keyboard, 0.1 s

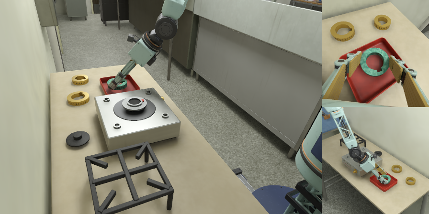R -176 461 914, -61 77 15, 24 0 97, 86. Base. Camera 514, 3 55 83, 100 -5 0

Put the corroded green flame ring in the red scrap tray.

> f5 x9
